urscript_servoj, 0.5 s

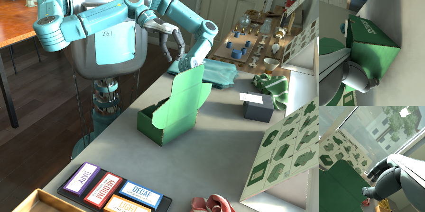R joints 92 21 -72 107 31 -80 62, 573 4 322, 45 9 -89, 84 29 46, 26, tips 15 27 124, 21 68 125, 4 67 125. L joints 65 40 -84 99 35 -36 -7, 556 121 22, 52 16 -84, -31 95 -2, 5, tips 13 -36 123, 21 -55 123, 4 -56 125. Torso joints 316. Base. Camera 1247 -520 688, -68 49 -55, 54 84 8
servoj([1.5990, 0.3638, -1.2576, 1.8713, 0.5425, -1.3950, 1.0861]) # right
rq_move(187) # right
set_thumb([0.015, 0.027, 0.124]) # right
set_index([0.021, 0.068, 0.125]) # right
set_middle([0.004, 0.067, 0.125]) # right
servoj([1.1290, 0.7068, -1.4612, 1.7213, 0.6023, -0.6363, -0.1205]) # left
rq_move(242) # left
set_thumb([0.013, -0.036, 0.123]) # left
set_index([0.021, -0.055, 0.123]) # left
set_middle([0.004, -0.056, 0.125]) # left
set_torso([0.316])
set_base([0.000, 0.000, 0.0000])

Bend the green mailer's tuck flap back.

servoj([1.5804, 0.2039, -1.3127, 1.6232, 0.4336, -1.3482, 1.1778]) # right
rq_move(186) # right
set_thumb([0.015, 0.027, 0.125]) # right
set_index([0.021, 0.067, 0.125]) # right
servoj([1.1212, 0.7069, -1.4584, 1.7195, 0.5837, -0.6332, -0.1157]) # left
rq_move(254) # left
set_thumb([0.014, -0.050, 0.119]) # left
set_index([0.020, -0.051, 0.121]) # left
set_middle([0.004, -0.048, 0.121]) # left
set_base([0.000, 0.000, 0.0003])
